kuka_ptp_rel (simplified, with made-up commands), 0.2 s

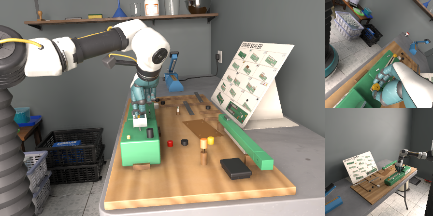R joints 14 34 88 68 -87 -67, 436 -338 90, 0 0 -100, 36 93 0, 12, tips 14 33 125, 24 60 126, 6 59 126, -10 41 66, -21 39 60. Torso joints 397. Base. Camera 29 -969 315, 59 76 -27, 78 -62 -5

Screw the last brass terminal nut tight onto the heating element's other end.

PTP_REL {A1 -0.02, A2 0.00, A3 0.05, A4 -0.01, A5 0.00, A6 0.03}
GRIP(0.0)
SET_thumb({thumb_x 0.9, thumb_y 9.2, thumb_z -4.1})
SET_index({index_x -0.9, index_y -4.2, index_z -2.0})
SET_middle({middle_x -1.0, middle_y -4.8, middle_z -3.1})
SET_ring({ring_x 0.0, ring_y 0.0, ring_z -1.0})
SET_little({little_x 1.0, little_y 0.0, little_z -2.0})
